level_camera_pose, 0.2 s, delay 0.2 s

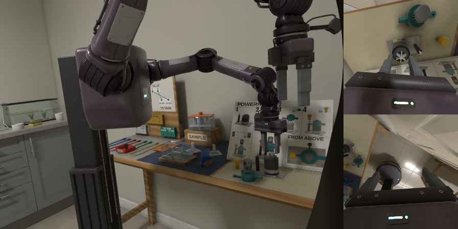R 265 66 524, 0 100 0, -11 0 -99, 110. L 364 309 889, 0 100 0, -60 0 80, 40. Base. Camera 412, -1 15 99, 100 10 0
R566517381500600500489500401110 L591577472500600500440500580040 B500500500

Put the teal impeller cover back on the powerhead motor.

R566516381500600500489500401110 L590573472500600500421500561066
